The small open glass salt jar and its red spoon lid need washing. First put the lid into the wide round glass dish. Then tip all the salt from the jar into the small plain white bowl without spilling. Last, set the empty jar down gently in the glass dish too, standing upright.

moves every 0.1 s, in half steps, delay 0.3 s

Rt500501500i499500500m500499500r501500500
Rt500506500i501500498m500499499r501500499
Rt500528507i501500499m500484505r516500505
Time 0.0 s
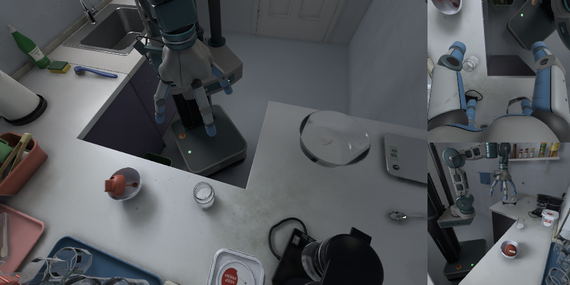C558 R482592333500600500590500544160t500407658i593500658m500593658r407500658e453536399

Rt500528506i499500499m500484505r516500505
Rt500528503i496500500m500484504r516500504
Rt500526500i496500501m500484503r516500503
Rt500523498i494500501m500484502r516500502
Rt500519497i494500501m500484502r516500502
Rt500512496m500486501r516500501
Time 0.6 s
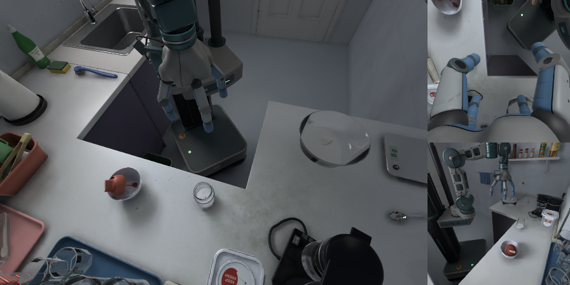C558 R482592333500600500590500544116t500441663i591500657m500576662r424500662e453536399

Rt500508496i495500501m500489500r516500500
Ri495500500m500492499r516500499
Ri495500500m500494499r516500498
Ri495500500m500495499r516500498
Ri495500500m500495499r516500497
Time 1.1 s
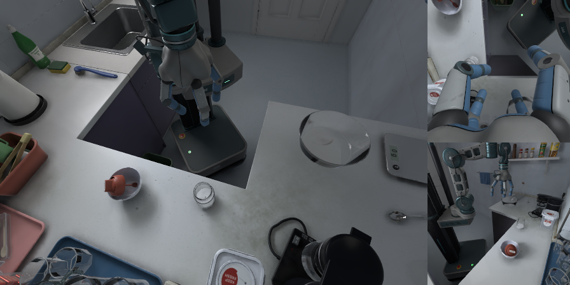C558 R482592333500600500590500544070t500466658i583500658m500555664r448500664e453536399

R500500500500502500500i495500500m500495499r516500497
R499502496500506500500i495500500m500495499r515500496
R501504489500516500500i495500500m500496498r515500495
R500506482499526499500i495500499m500496498r515500494
R499506474499538499500m500496498r514500494
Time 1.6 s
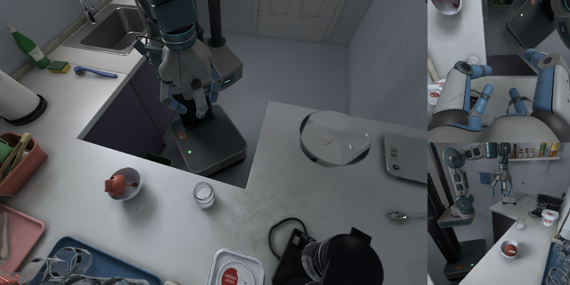C558 R482592333500600500590500543061t500467658i576500658m500548663r472500661e453536399

R496508469499550499500m500496498r514500493
R495512461499560499500m500495498r513500492
R493516456497568497500m500496498r513500492
R490520450496578498500m500496498r513500491
R483522445496588498500r512500491e526502469
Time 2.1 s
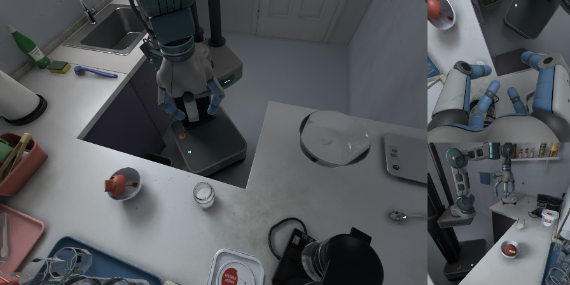C558 R482594327500600499599500511055t500467658i570500657m500541660r493500652e456536395

R479524444496596498500m500499499r511500490e526504466
R474526440494602500500r511500490e523506463
R465528440494608500500r510500489e522506462
R461532441492612500500r509500489e522508462
R454534442490616501500r507500491e521510460
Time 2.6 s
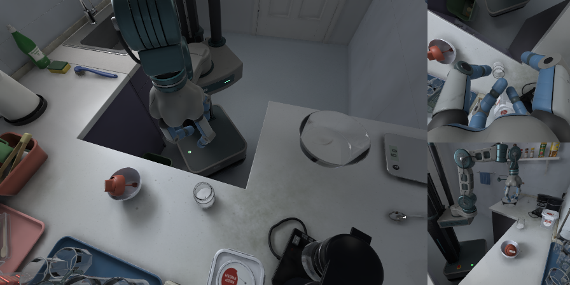C558 R477599313500600496577498436051t500467658i570500657m500537658r511500639e461537387

R445536447490620501500r504500492e519510459
R439536453489622502500r503500493e516512458
R436536458487622504500r502500494e515514460
R431536465484622503500r501500494e513514461
R428538473483620505500r501500495e510516464
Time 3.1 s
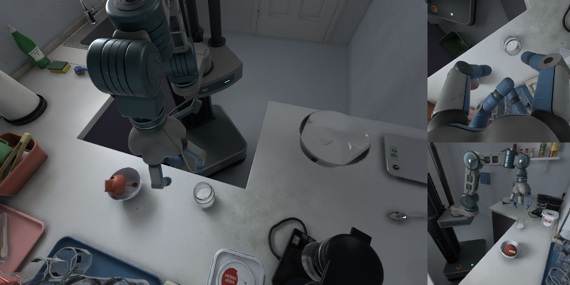C558 R464608297494600493481492402051t500467658i570500657m500537657r522500625e466540375

R425536482483618508500r501500495e509518465
R424534490481614509500r501500494e507518466
R427534496481608509500e506516471
R428530503480604510500r500500495e504518472
R431528510481598512500r500500495e503518476
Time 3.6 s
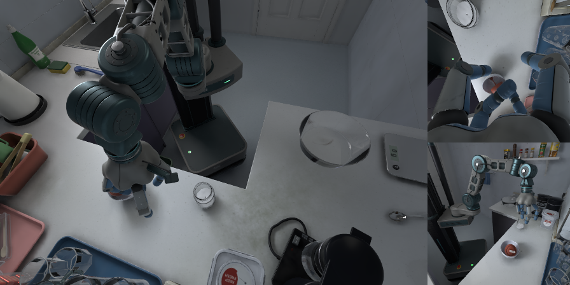C558 R445618290481598493405480476051t500467658i570500657m500537657r524500616e469544364

R437526514481588515500r500500495e501518477
R442524517481580515500r500500495e500516482
R448520520482572513500r500500495e499516484
R455516522484564512500r500500495e501514486
R462514521487554512500r499500495
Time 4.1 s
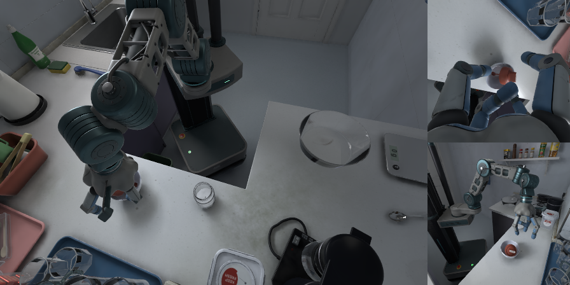C558 R426626292468595500426475562051t500467658i570500657m500537657r525500608e469549356

R469514517490542509500r499500495
R475510514491532508500r499500495
R482506510494524505500
R493502507497514505500
R497500503
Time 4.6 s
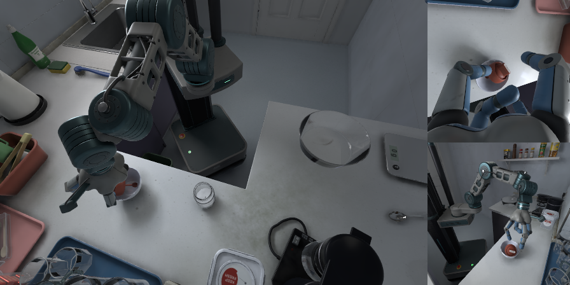C558 R415630297461592506469481593051t500467658i570500657m500537657r524500601e468553353

R499500501500500500500
hold
R500500500
R500502500
R488518505497500500500
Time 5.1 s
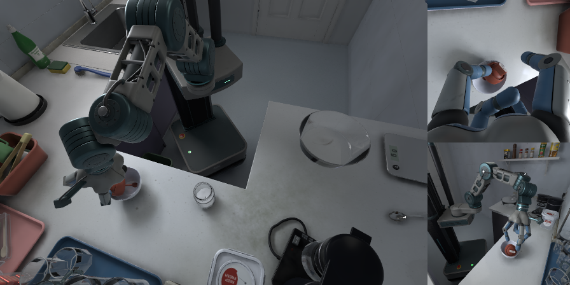C558 R414630299459591508478482596051t500467658i570500657m500537657r523500598e468553352

R474536510
R468546510497498500500
R473548506
R481540503
R489530502
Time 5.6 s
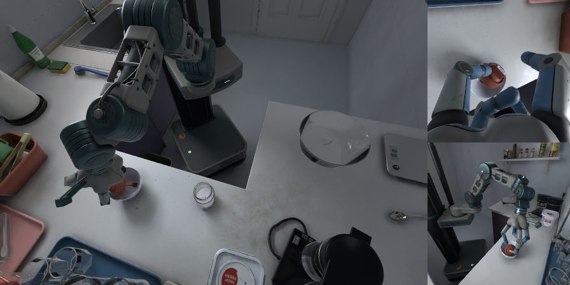C558 R410635300459591507478483596051t500467658i570500657m500537657r523500598e467553353

R493516501
hold
hold
hold
Rt500509500m500492500
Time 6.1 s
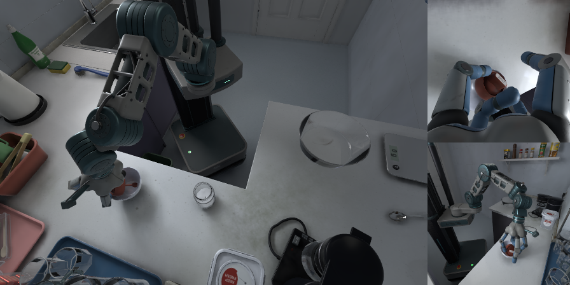C558 R406643300459591506477484596051t500467658i570500657m500537657r523500598e463555352

Rm500494502
Rm500486495
Rm500486495
Rm500486494
Rt500504498m500486494
Rt500508496m500486494
Rt500511495m500486494
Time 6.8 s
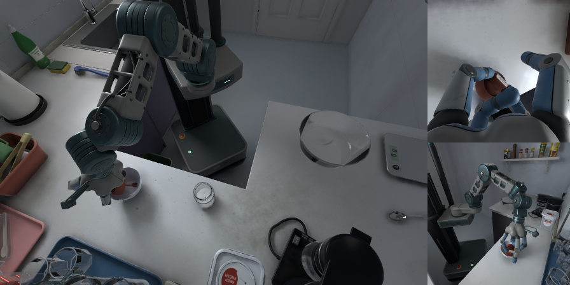C558 R406643300459591506477484596035t500474659i570500657m500528656r523500598e463555352

Rt500515494m500486494
Rt500517493
hold
hold
R505478503
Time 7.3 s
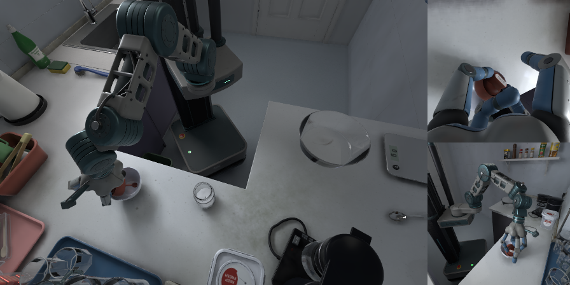C558 R406643300459591506477484596033t500473658i570500657m500525655r523500598e463555352

R510452508
R516424521
R519408536
R534400547500498497500
R554406548500496497500
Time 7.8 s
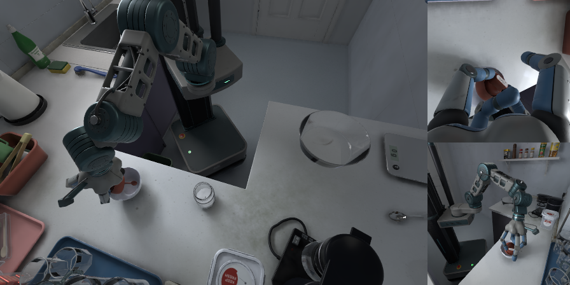C558 R407639301459591505477484596033t500476657i570500657m500528657r523500598e465553354

R587436535500490494500
R615470520500484492500
R628492511499482490500
R630498507499482490500
R630500504501480489500
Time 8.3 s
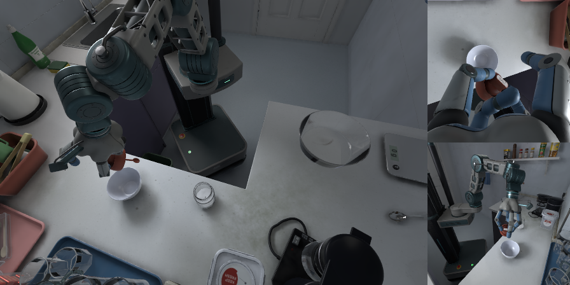C558 R420616311461592502472486595033t500476657i570500657m500528657r523500598e475543369

R629500503499480487500
R630500504499480487500
R629500506502480487500
R630500504502478487500
R629500506502478487500
